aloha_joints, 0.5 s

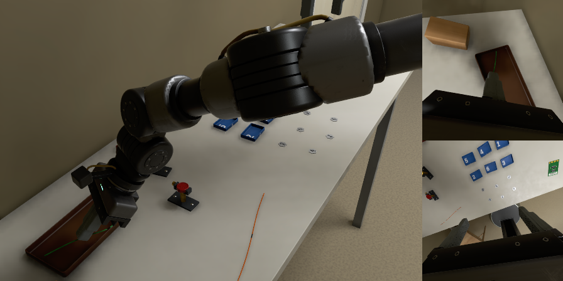R joints 124 -20 -124 75 -51 41 -170, 506 100 316, 0 0 -100, 0 -100 0, 110. L joints 74 48 -111 52 -43 -24 -13, 611 665 45, 30 52 -80, 92 -38 10, 0. Torso joints 809. Camera 61 931 661, 54 -60 -59, -74 -67 0
[1.286, 0.845, -1.938, 0.912, -0.752, -0.415, -0.231, 0.00, 2.159, -0.347, -2.172, 1.316, -0.884, 0.724, -2.962, 1.00, 0.809]

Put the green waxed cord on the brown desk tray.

[1.288, 0.879, -1.993, 0.913, -0.587, -0.326, -0.432, 0.00, 2.158, -0.347, -2.173, 1.316, -0.884, 0.724, -2.962, 1.00, 0.809]
